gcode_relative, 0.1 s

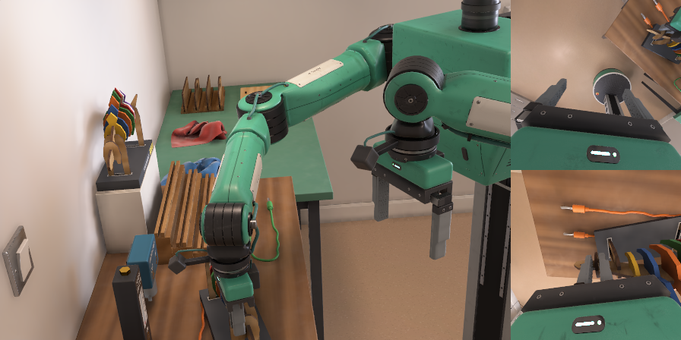R 697 99 112, 0 0 -100, -22 -98 0, 13. L 528 349 374, 0 -1 -100, -1 -100 1, 110. Camera 1054 951 852, -40 -81 -43, -88 47 -7

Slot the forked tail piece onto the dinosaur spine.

G4 P0
